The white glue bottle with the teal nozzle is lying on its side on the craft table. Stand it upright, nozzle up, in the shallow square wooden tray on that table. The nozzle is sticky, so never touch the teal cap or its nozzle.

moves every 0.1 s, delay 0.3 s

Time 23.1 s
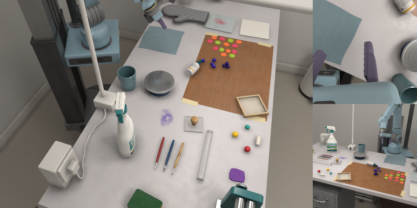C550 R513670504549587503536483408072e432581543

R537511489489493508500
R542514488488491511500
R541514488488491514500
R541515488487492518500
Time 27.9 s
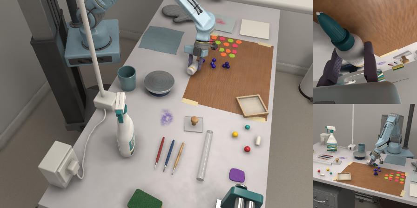C550 R550704474492591460578481440038e492615525

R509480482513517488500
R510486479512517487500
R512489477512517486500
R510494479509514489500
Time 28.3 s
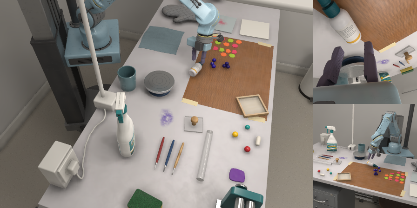C550 R552693471497596472569482430038e486612517

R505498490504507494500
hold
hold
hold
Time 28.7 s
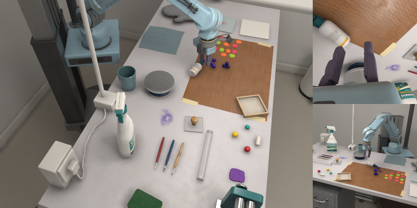C550 R557686462511599489546485412035e484616508

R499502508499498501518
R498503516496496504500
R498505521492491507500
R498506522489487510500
